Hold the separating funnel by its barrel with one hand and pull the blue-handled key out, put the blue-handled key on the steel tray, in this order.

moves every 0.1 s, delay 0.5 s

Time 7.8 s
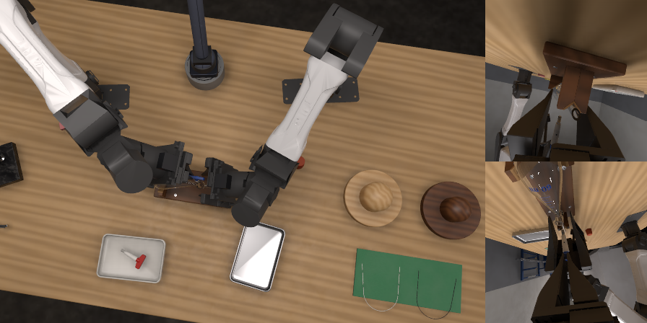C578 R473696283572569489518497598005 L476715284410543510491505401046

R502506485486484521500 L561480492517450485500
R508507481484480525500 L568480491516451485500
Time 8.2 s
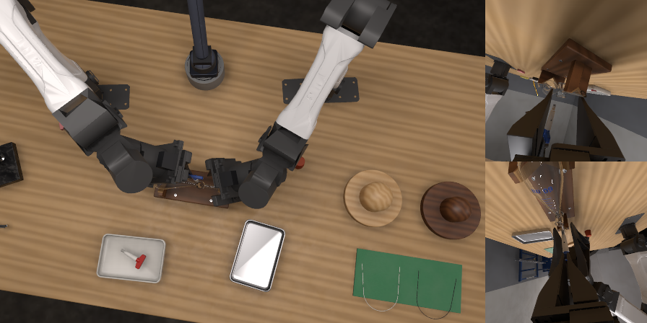C578 R472696283570570490516499599005 L482710283416552487524513404046

R524510466480473530500 L587478492513455486500
R526513465480472532500 L593484492514457486500
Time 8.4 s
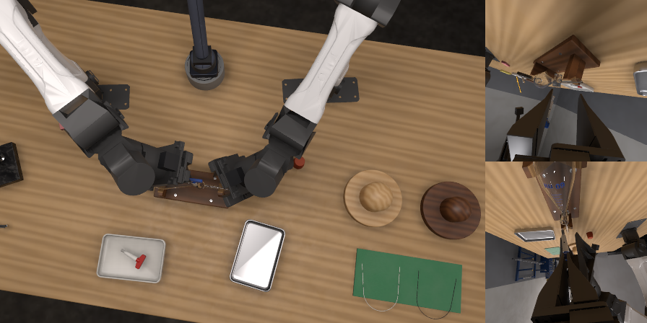C578 R472695281567573489511504599005 L487706282423557473544516411046

R527515463480472533500 L596490491514460487500
R527517464480472533500 L596493491513464487500
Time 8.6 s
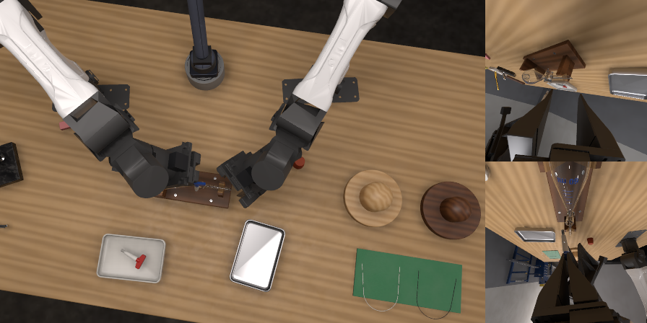C578 R474696279561578489503511599005 L495703280434564462562519424046

R527519465481472533500 L594496491513468488500
R526521466481472534500 L586499492512473490500
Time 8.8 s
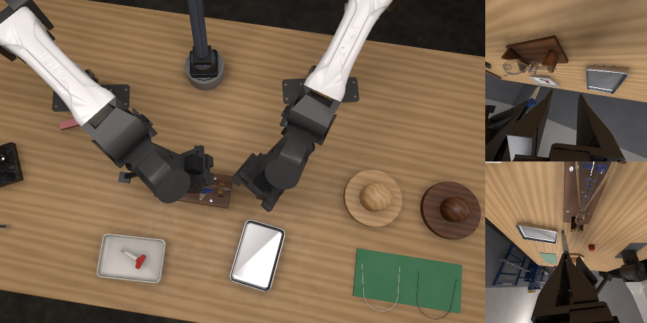C578 R478696274554584488491520598005 L505699277447569452578518440046

R526523467481472534500 L577500493510478491500
R527525469480473532500 L561499495508483493500
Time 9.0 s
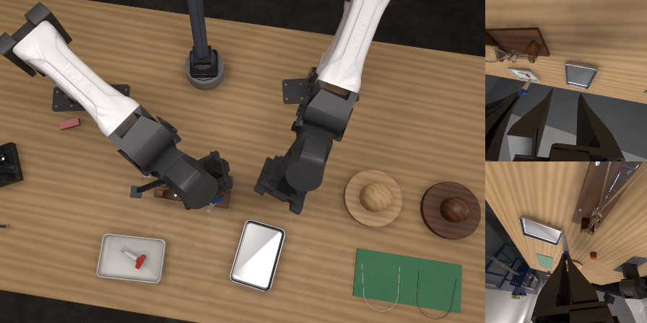C578 R484697269545588486476527593005 L518696274461574445590516459046

R528526472480474529500 L546499496506488495500
R527524476481477524500 L530499498
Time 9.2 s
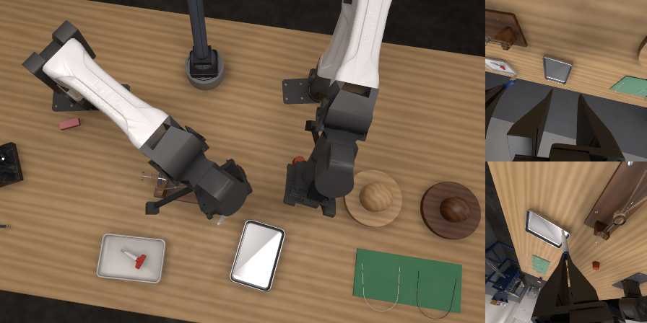C578 R490698263535592482462532587005 L532693271476578442597513478046

R525523481483481518500 L516499499503497498500
R516522488487486515500
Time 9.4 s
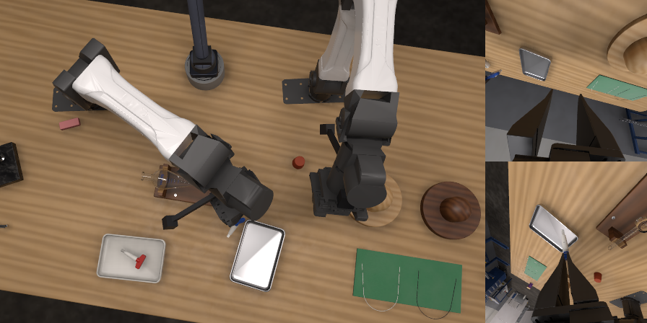C578 R496701258526594477448534578005 L546693269490582444599509495046

R510520492491490511500
R508515493
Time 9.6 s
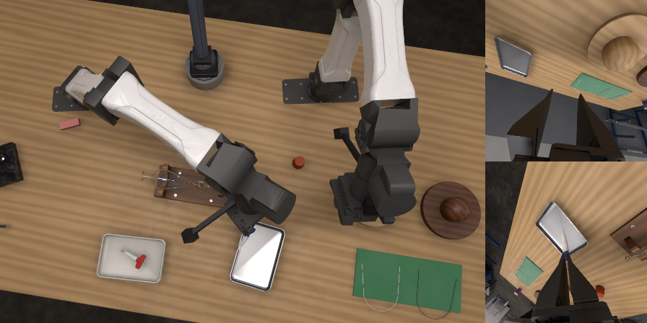C578 R502704253517594471435533568005 L556693268498584446600506506046

hold
hold
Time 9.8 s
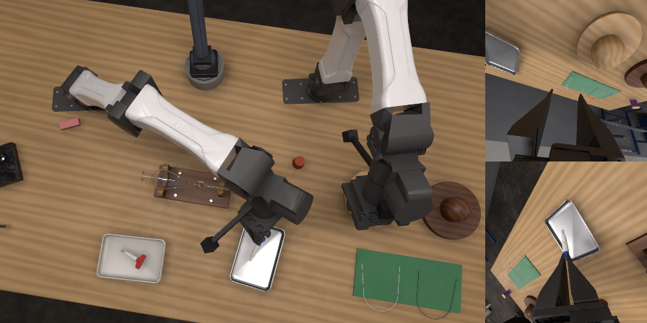C578 R507708249511592464425532557005 L562693267502585448599504512046

hold
R504502494496499499500
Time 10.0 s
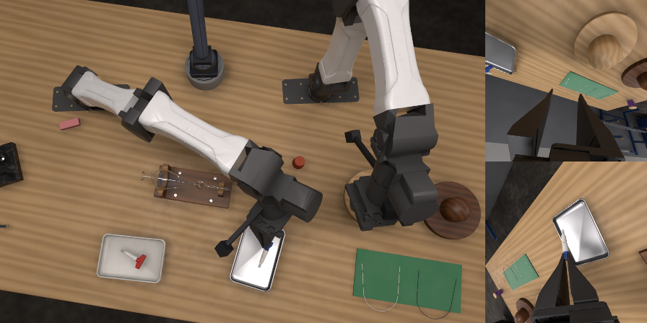C578 R510712247507591459418529550005 L563693267503586449599504512046

R501505492496499499500
R497513493497500500500
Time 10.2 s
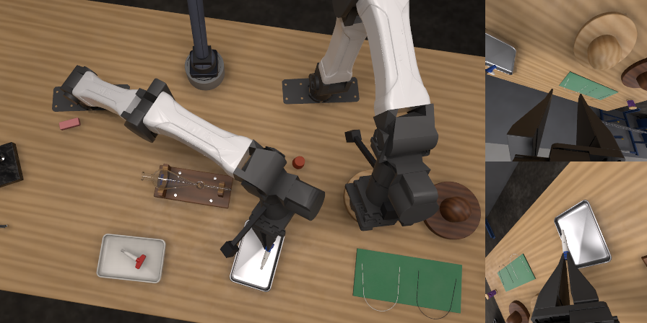C578 R511712246506590456416528546005 L563693267503586449599504512046

R495512493497500500500
R498509496498500499500
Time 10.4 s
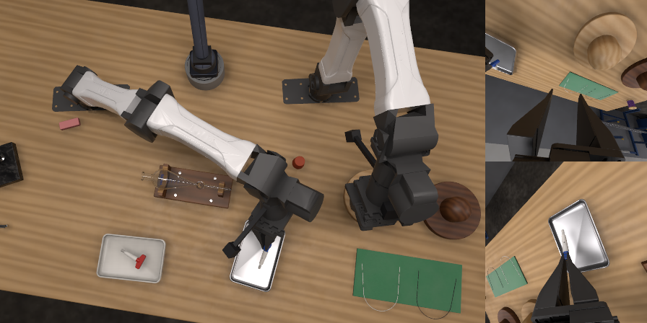C578 R511715246504590456415526545005 L563693267503586449599504512046

R497518499501500501500
R495524501
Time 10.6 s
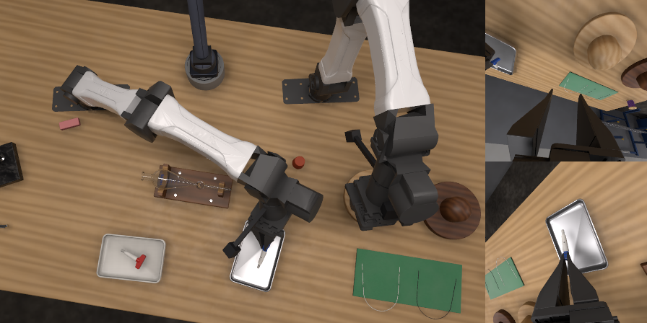C578 R511715246505589455415527545005 L563693267503586449599504512046

R496524501503499502500
R497523501
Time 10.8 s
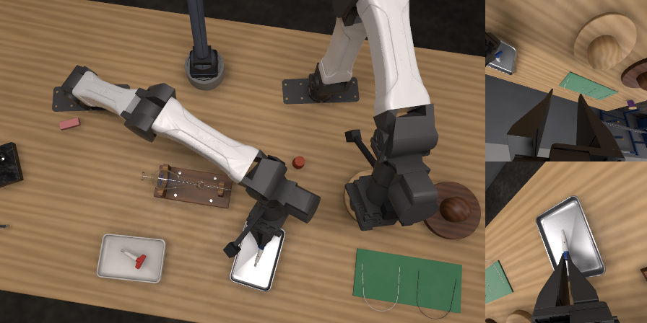C578 R510720245502589455414524545005 L563693267503586449599504512046

hold
hold
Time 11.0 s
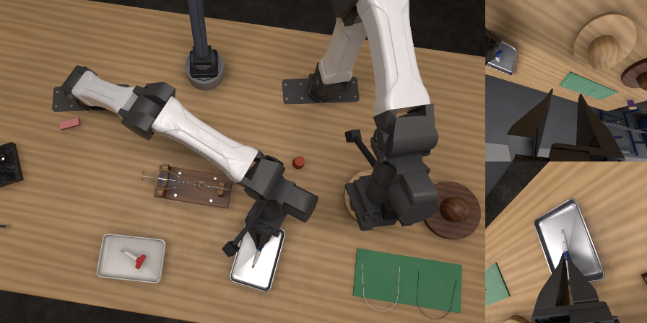C578 R510719244503588452414527544005 L563693267503586449599504512046

hold
R500511500503499500510
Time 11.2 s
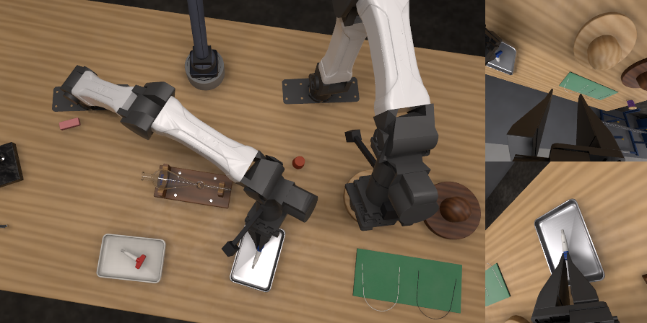C578 R510720244502588452414526544005 L563693267503586449599504512046

R500508500502500500519
R499505501
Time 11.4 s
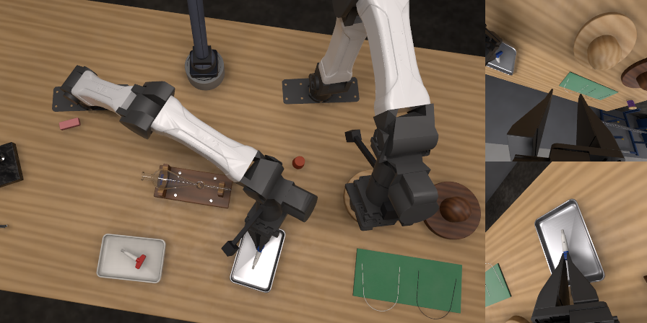C578 R509722244502588452414526544005 L563693267503586449599504512046

R497502501502500501508
R495496503
R493489506502500502508
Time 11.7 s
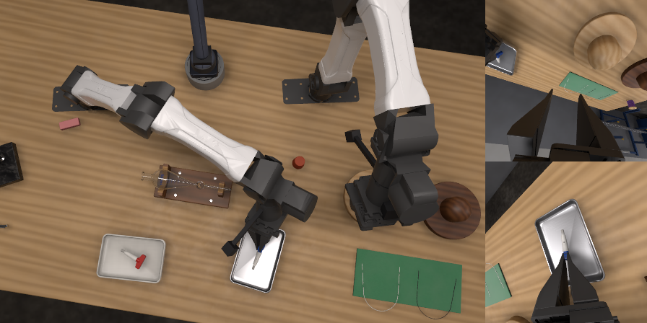C578 R509722245501588452414525544005 L563693267503586449599504512046

R492477510
R492463514501501501500
